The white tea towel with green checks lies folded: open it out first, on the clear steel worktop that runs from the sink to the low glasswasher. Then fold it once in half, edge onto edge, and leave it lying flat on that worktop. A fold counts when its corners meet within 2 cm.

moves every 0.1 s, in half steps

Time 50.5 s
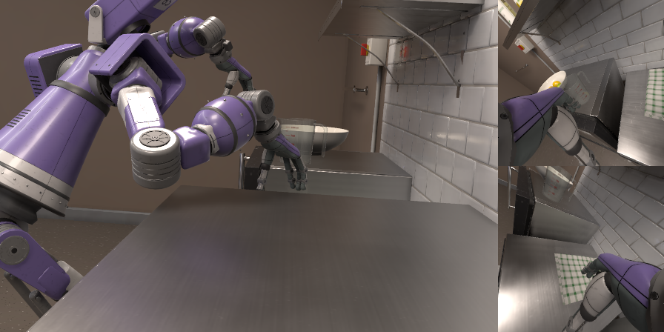C508 R521561593500600500575500566096t515488623i521606624m504606625r487607622e458538523 L492516673500600500425500434096t515512623i521394624m504394625r487393622e423477713

hold
R523500512500510500500t500506501i500494501m500494500r500494500
R559500526500524500500t500511501i500489501m500488500r500488500
R583498537500532500500t500511501i500488501m500488500r500488500
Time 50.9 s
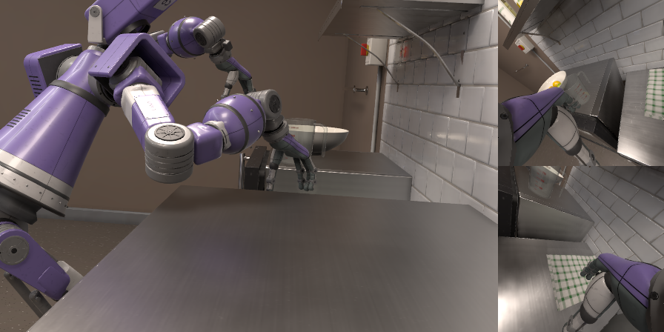C508 R527561595500600500580500559091t515494624i521599626m504600625r488601622e464535525 L492516673500600500425500434096t515512623i521394624m504394625r487393622e423477713

R590498541500534500500t500512500i500488500m500488500r500488500
R588500540501536498500t500512500i500489500m500488500r500488500
R589502538501536498500t500504500i500499500m500499500r500494500
R588508532501534498500t501516500i500492500m500495500r500495500
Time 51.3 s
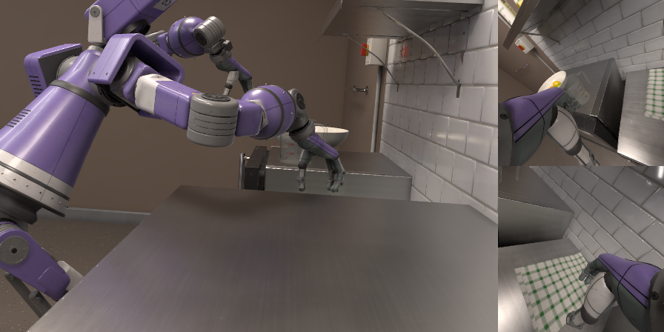C508 R548561605499600500594501534066t515507624i521588626m504588625r488586622e483518531 L492516673500600500425500434096t515512623i521394624m504394625r487393622e423477713

R590516525501534498500t500504500i500496500m500496500e578344564
R590526517499534497500t500510500i500494500m500495500e571358588
R591536516501532498500t501521496i500487498m500490498r500499500
R591544516501530498500t500497500i500501500m500499500
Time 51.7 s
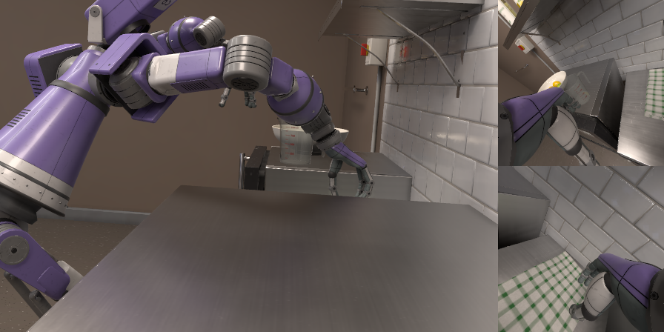C508 R568568608500600500599501510038t516525623i521576625m504580624r488584622e499490548 L492516673500600500425500434096t515512623i521394624m504394625r487393622e423477713

R590548510501530498500
R581560509501528498500t499485501
R569572507501522498500
R558582505501518498500
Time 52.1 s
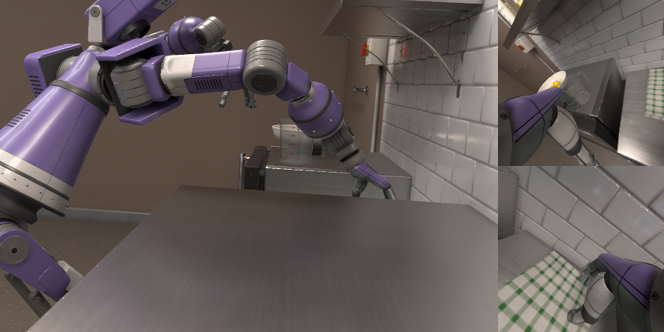C508 R584581610500600500600500492057t515511624i521583626m504583625r488584622e509491570 L492516673500600500425500434096t515512623i521394624m504394625r487393622e423477713

R550590502501516498500
R532570501501512498500
R512534500
hold
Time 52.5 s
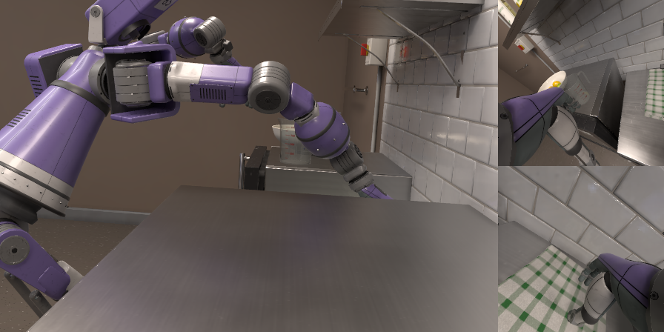C508 R590592610500600500599500485057t515511624i521583626m504583625r488584622e512502582 L492516673500600500425500434096t515512623i521394624m504394625r487393622e423477713

hold
hold
hold
R501504498
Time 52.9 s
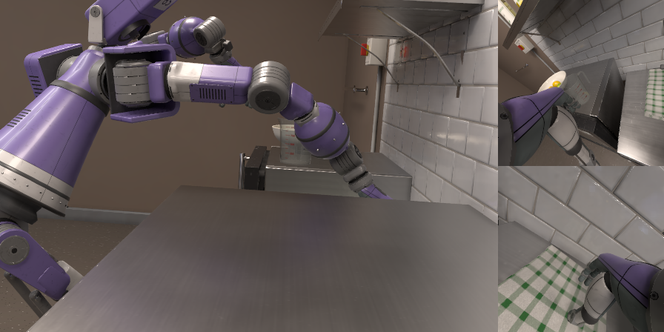C508 R590592610500600500599500485057t515511624i521583626m504583625r488584622e512502582 L492516673500600500425500434096t515512623i521394624m504394625r487393622e423477713

R501522498
R500536500
R500528500
R500510500
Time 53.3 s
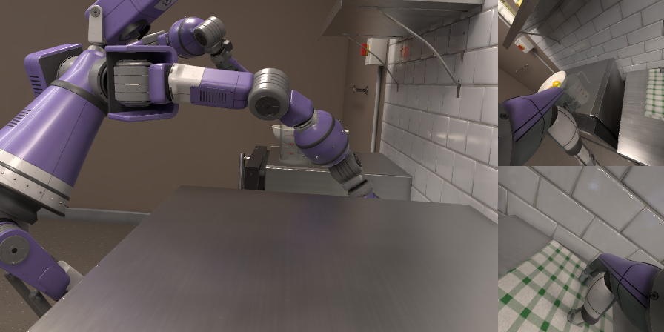C508 R590598610500600500599500485057t515511624i521583626m504583625r488584622e512506584 L492516673500600500425500434096t515512623i521394624m504394625r487393622e423477713

R500504500
R500504500
R500504500
hold
